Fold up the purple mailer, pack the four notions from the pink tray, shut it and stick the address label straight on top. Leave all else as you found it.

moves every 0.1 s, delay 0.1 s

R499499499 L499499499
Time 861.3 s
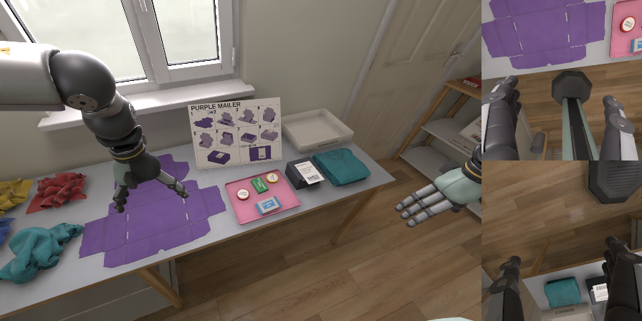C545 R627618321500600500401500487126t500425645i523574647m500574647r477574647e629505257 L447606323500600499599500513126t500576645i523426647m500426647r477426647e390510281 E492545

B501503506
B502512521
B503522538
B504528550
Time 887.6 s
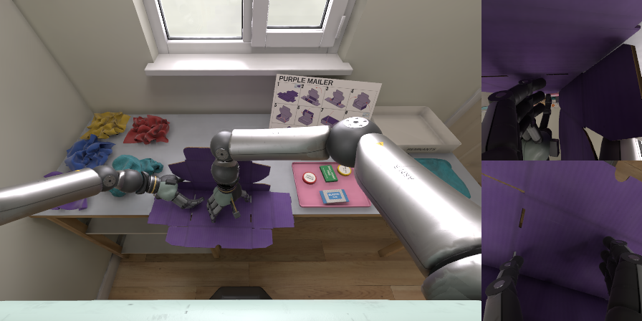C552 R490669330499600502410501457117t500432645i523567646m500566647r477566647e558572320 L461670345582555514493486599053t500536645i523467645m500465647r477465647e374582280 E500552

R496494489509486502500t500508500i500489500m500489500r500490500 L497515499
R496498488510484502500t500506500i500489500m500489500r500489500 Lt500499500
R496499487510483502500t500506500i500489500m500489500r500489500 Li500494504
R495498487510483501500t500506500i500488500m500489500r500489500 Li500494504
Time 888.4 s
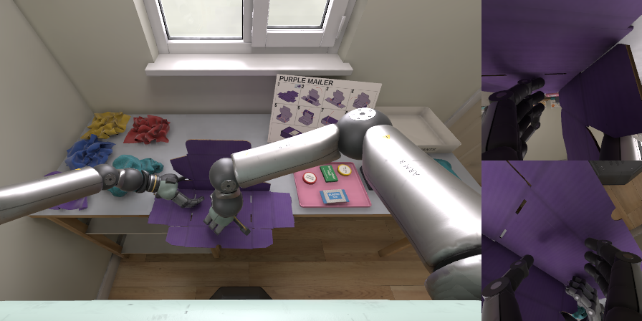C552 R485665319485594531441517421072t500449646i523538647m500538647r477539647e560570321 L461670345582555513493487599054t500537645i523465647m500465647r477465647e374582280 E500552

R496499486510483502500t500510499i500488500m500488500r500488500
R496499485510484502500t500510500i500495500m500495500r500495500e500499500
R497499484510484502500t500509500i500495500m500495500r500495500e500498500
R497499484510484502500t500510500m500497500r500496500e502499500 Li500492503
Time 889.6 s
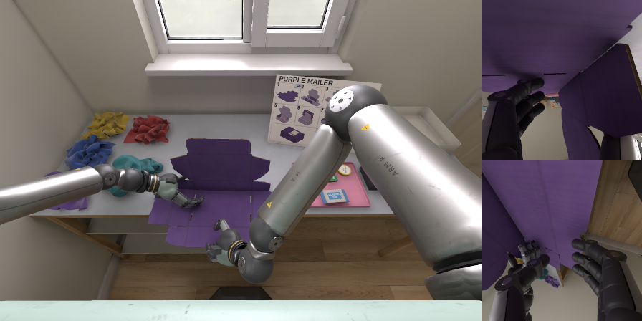C552 R481664299449573546501554416036t500472645i523525647m500525647r477525646e553559322 L462670346582555513493487599055t500537645i523465646m500465647r477465647e375582280 E500552

R499500493504494502500e545543494 Lt500498500
R499499494504494502500e542544489
R499500493504492502500e534539486
R497504491506490502500e526539483
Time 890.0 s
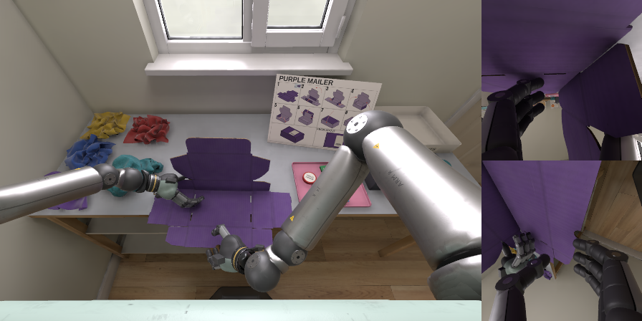C552 R480664296443569545508559420036t500472645i523526647m500526647r477526646e571578318 L461670346582555513493487599054t500537645i523464646m500465647r477465647e374582280 E500552

R497506492507490502500e517534484
R498504496505494501500e508519491 Li500492503
hold
hold
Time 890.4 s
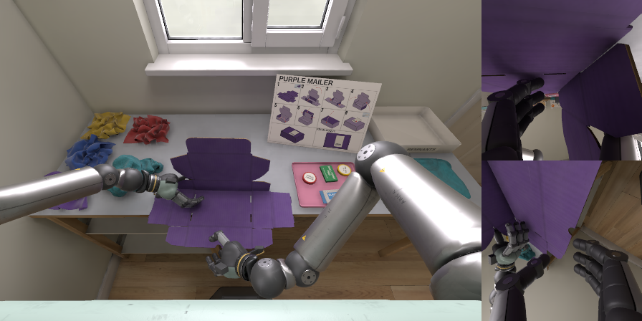C552 R479665294439566544515564425036t500472645i523526647m500526647r477526646e575586314 L461670346582555514493487599055t500537645i523465646m500465647r477465647e374582280 E500552

R500500500
hold
R499503500
R496511499501498501500e504513493 Lt500497500
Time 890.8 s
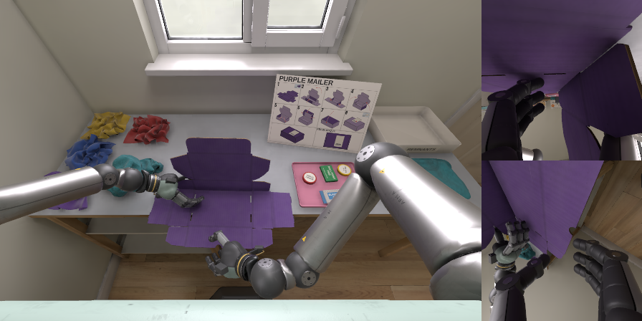C552 R479665294439565544515565425036t500472645i523526647m500526647r477526646e575587314 L461670346582555513493487599054t500537645i523465646m500465647r477465647e374582280 E500552

R494519499502497501500e508522487
R493524501e509524485
R493522505500499500500e509520486
R494515509e512514488 Lt500498500
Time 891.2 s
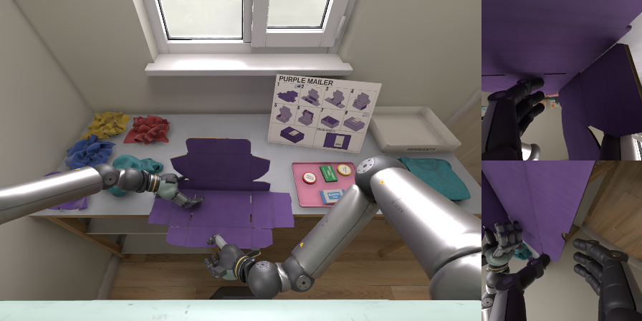C552 R476675295437564544516566427036t500472645i523526647m500526647r477526646e579597308 L461670346582555513493487599054t500537645i523464646m500465647r477465647e374582280 E500552

R495507513e513508491
R495500513e510502495
R495495512499501500500e507498499
R495489508498502499500e504495502
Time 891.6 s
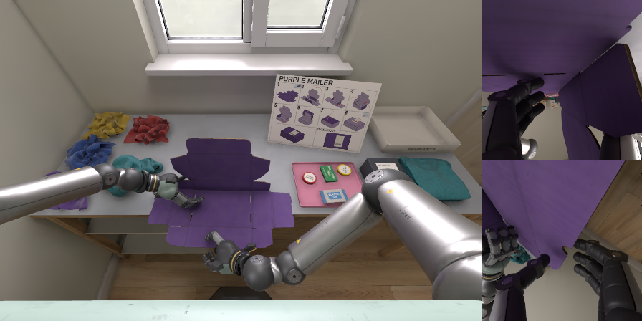C552 R474676300437564543516566426036t500472645i523526647m500526647r477526646e583599305 L461670346582555514493487599054t500537645i523464647m500465647r477465647e374582280 E500552

R494484505497502498500
R492481505496503498500
R491481507494505498500m500497499
R490480511492506497500i500499500m500495499
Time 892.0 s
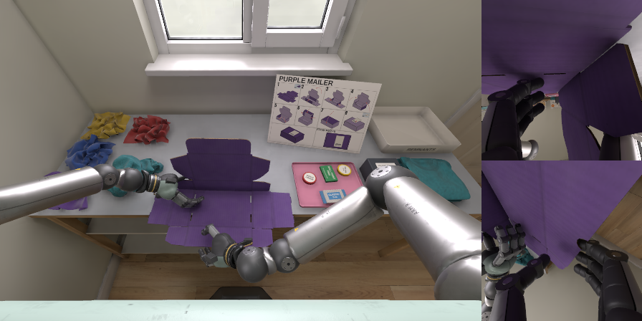C552 R472670302441568543515561422041t500472645i523528647m500531647r477526646e584596306 L461670346582555514493487599054t500537645i523465646m500465647r477465647e374582280 E500552

R489481514491507497500m500493499
R490484516491507496500i500494499m500492499
R490486519491508495500m500490498e480513498
R491488522490509494500i500492498m500489498e468504506
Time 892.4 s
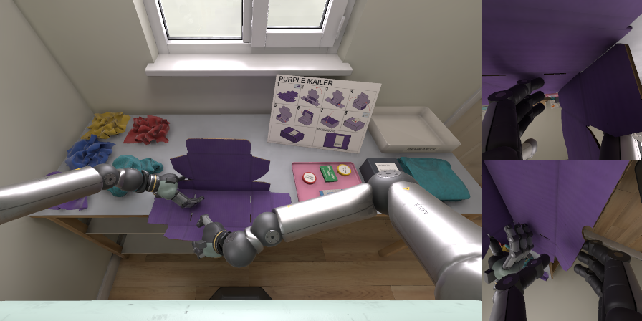C552 R468663307449577538510549414042t500472645i523531647m500531647r477526646e580601304 L461670346582555514493486599054t500537645i523465647m500465647r477465647e374582281 E500552

R490491525489510493500i500492498m500489498e460498511
R492493525488510492500
R495495524489508493500i500493499m500492499
R498497521490507494500
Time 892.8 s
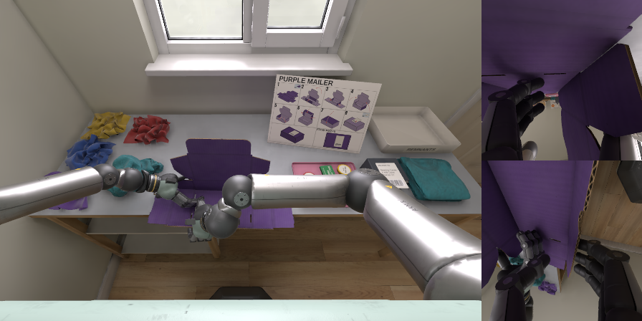C552 R466660317463588529502531405034t500472645i523527646m500524646r477526646e566599308 L461670346582555513493487599054t500537645i523465647m500465647r477465647e374582280 E500552

R501500519491505495500e484481513
R503502518492503496500i500494499m500496500e491476515 Lt500498499
R505503518492502497500m500498500e496477513
R507505516492501498500e499483509
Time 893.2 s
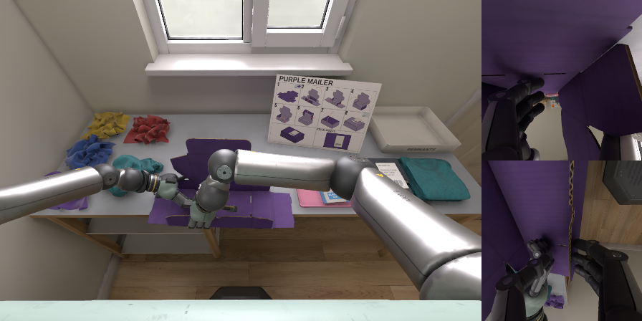C552 R467660324469593518498518402032t500472645i523526647m500522646r477526646e562591313 L461670346582555513493487599054t500537645i523465647m500465647r477465647e374582280 E500552

R508506516493501498500m500499500 Li500492502
R507505513494500499500m500500499
R504503507m500502500 Lt500498500
Rm500504500
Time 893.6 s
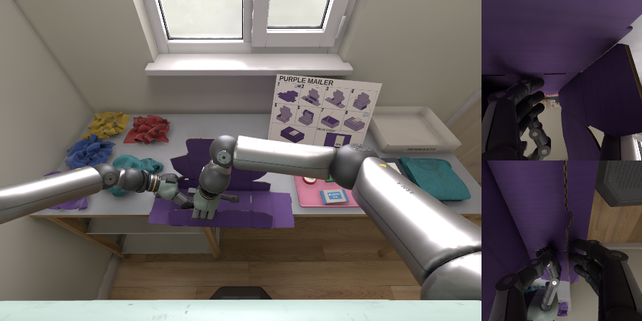C552 R469662328470595510497510401032t500473645i523527647m500522646r477526646e562588314 L461670346582555513493487599054t500537645i523464646m500465647r477465647e374582280 E500552

hold
hold
R503499492
R505496482501500500500e504495502
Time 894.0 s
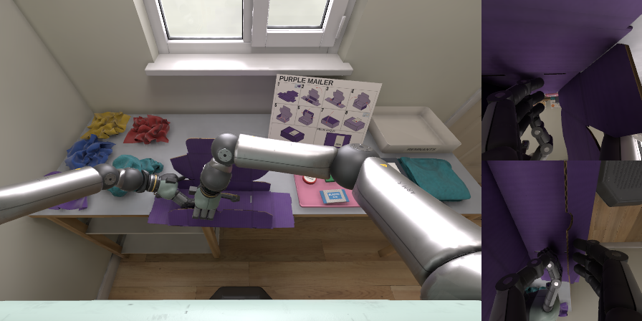C552 R469662328471595510497510401035t500473645i523526647m500525646r477526646e563589314 L461670346582555514493487599054t500537645i523464646m500465647r477465647e374582280 E500552

R507497477502500500500i500495499e505492503
R509498477502500501500e509496501 Lt500499500
R513492480501499503500e516498499
R518482486500499504500i500498499e526488503
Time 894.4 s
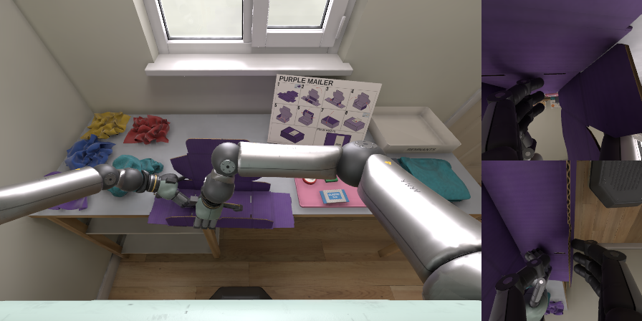C552 R472660318470594513497512401036t500473645i523523646m500525646r477526646e568587315 L461670346582555514493487599054t500537645i523464646m500465647r477465647e374582280 E500552

R526472494499499506500i500499499e538478503 Li500492503
R533467499497499508500i500501500e553478497
R541470505497499511500i500504501e569491482
R547477509498498513500e579503466
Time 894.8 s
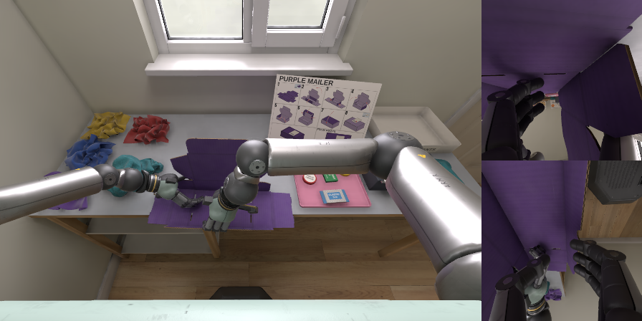C552 R484647316460591511497511401036t500473645i523522645m500525646r477526646e590579312 L461670345582555513493487599054t500537645i523464646m500465647r477465647e374582280 E500552

R551482511498498514500i500503501e579500456
R551483512498499514500
R549484513499499515500 Li500492503
R546484515500498516500
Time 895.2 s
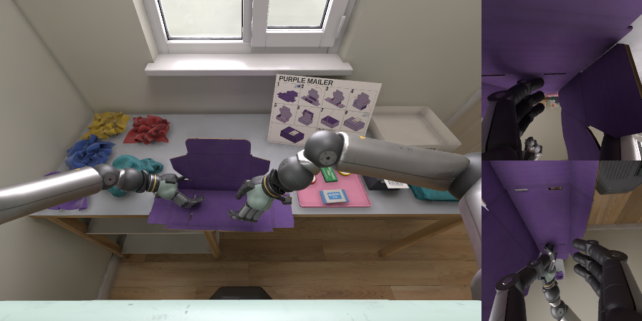C552 R508638321440579509497508400036t500473645i523525647m500525646r477526646e621577292 L461670346582555513493487599054t500537645i523465646m500465647r477465647e373582280 E500552

R541483522501499518500
R535483529503499521500
R526482538505500525500
R519482545507500528500 Lt500498500
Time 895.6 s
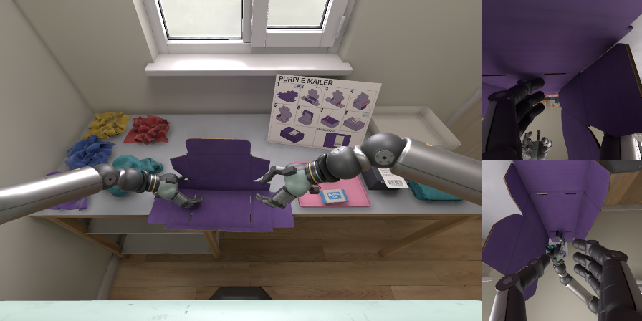C552 R522631331421561510496511401036t500473645i523525647m500526646r477526646e635574274 L460670346582556514493487599054t500537645i523465646m500465647r477465647e374582280 E500552

R514482550508500530500
R510483549508501529500
R504490531506501518500
hold
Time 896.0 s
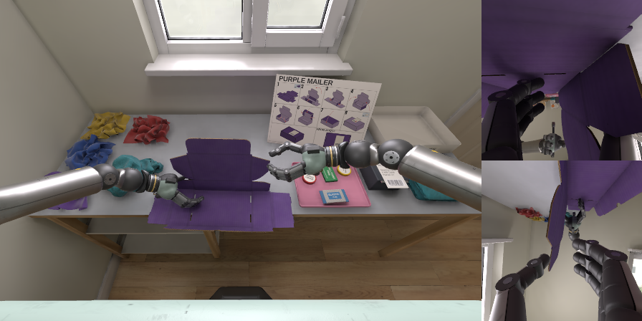C552 R529622351404522515489520403036t500473645i523525647m500526646r477526646e632580273 L460670345582556513493487599054t500537645i523464646m500465647r477465647e373582280 E500552

hold
hold
R499501501499500501500
hold
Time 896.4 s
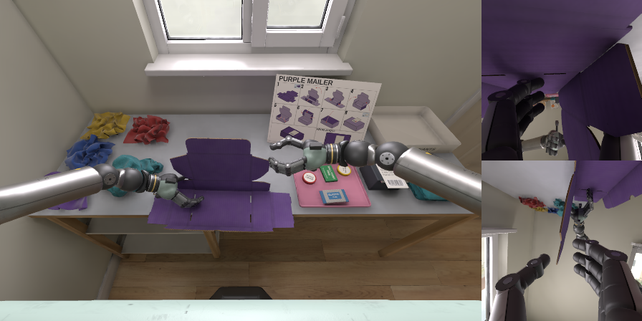C552 R528622351403521515489520403036t500473645i523525647m500526646r477526646e632581274 L461670346582556514493487599054t500537645i523465646m500465647r477465647e374582280 E500552

R491500501500500500500
R476500501
R465501502
R462501502
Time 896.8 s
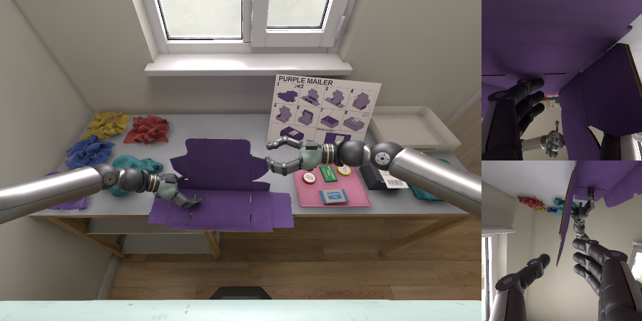C552 R522622352403520515489520403036t500473645i523525647m500526646r477526646e629584277 L460670346582556513493487599054t500537645i523465646m500465647r477465647e373582280 E500552

R464501503499501500500e486508516
R467501505498502500500
R473503511495503500500
R482506520489506500500
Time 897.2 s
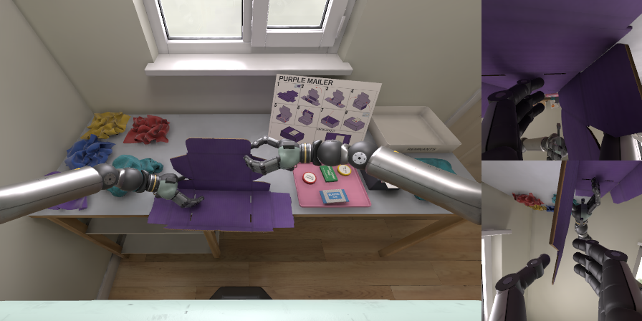C552 R506623355403520517487516402036t500473645i523525647m500526646r477526646e622588284 L461669346582556513493487599054t500537645i523465646m500465647r477465647e374582280 E500552

R491508528483509500500
R496510532479510500500
R498513533477510500500
R498516532475510499500
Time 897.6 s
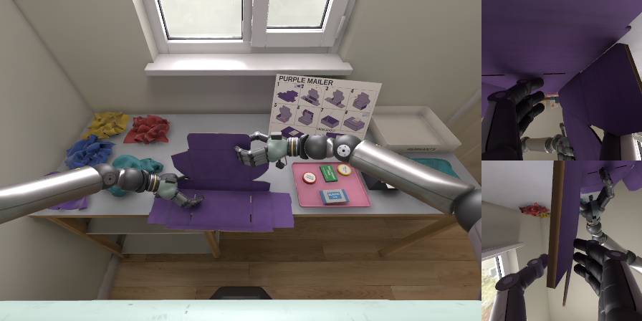C552 R503626366406525522475491404036t500473645i523527647m500525646r477526646e614591290 L461669346582556513493487599056t500539645i523464646m500465647r477465647e374582280 E500552

R499518531474509498500
R499520530473507498500 Li500500501m500502500r500502500
R499517522479504498500 Lt500491499i500504500m500504500r500504500
R499509510490502499500 Lt500485498i500508500m500507499r500507499
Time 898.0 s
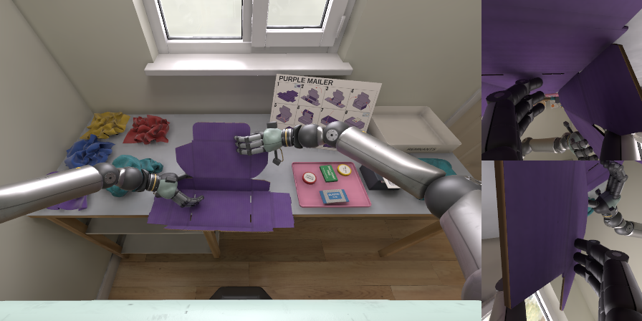C552 R503635380409536520464453420036t500473645i523527647m500526646r477526646e604590299 L461670346582556513493488599057t500541645i523463646m500466647r477466647e374582280 E500552

R499502502 Lt500481497i500510500m500508499r500508499
Ri500498499 Lt500484497i500509500m500505499r500505499
Ri500497499m500500501 Lt500489499i500507501m500501500r500501500
Lt500493499i500505501m500497500r500497500
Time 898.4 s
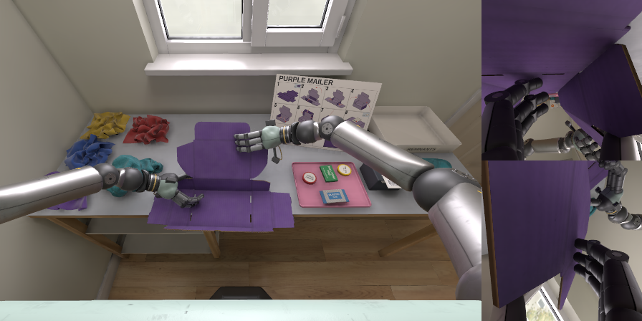C552 R503636380409536520463451421036t500473645i523528647m500526646r477526646e603591300 L461670346582555514493487599046t500537645i523463645m500473646r477473646e374582280 E500552

R499499500502499500500 Lt500496499i500504501m500495500r500495500
R500495495515496499500i500496500 Lt500497499i500503501
R501490489531493499500 Lt500498500i500502501m500496500r500496500
R501488486538492500500
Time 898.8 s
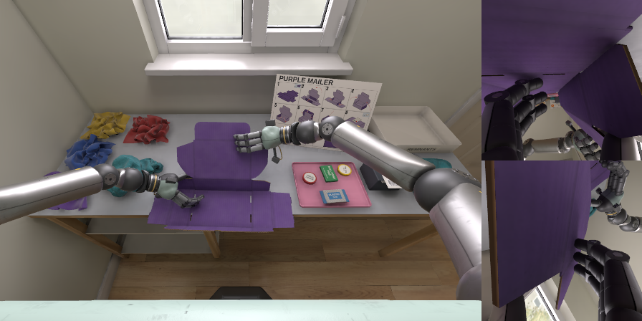C552 R503633378408532522468471410036t500473645i523527647m500526647r477526646e607591297 L461670345582555513493487599054t500540644i523464645m500468646r477468646e374582280 E500552

R501487487539491500500i500496499 Lt500494500i500503502m500500501r500500501
R501488489539491500500i500496499m500500499 Lt500490499i500504501m500502500r500502500
R501488489539491500500i500496499 Lt500487499i500505502m500504500r500504500
R500492486538492499500 Li500505501
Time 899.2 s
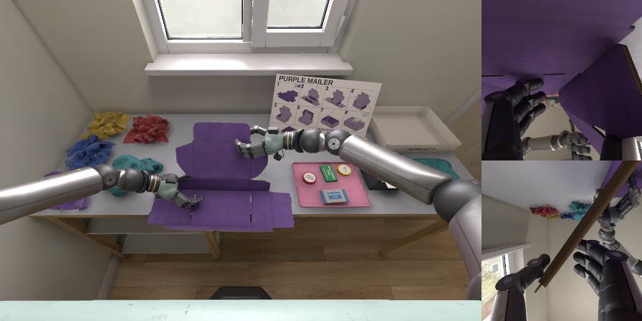C552 R503628373405520525479521404036t500473645i523526647m500526647r477526646e613591292 L461670346582555514492487599053t500539645i523464645m500468646r477468646e374582280 E500552

R500494482539493498500 Lt500490499i500504501m500501500r500501500
R500497479539495497500i500493499 Lt500494499i500504501m500499500r500499500
R499502478539497496500 Lt500496499i500503501m500498500r500498500
R499512481534499496500i500492498e505502492 Lt500497500i500502502m500497500r500497500
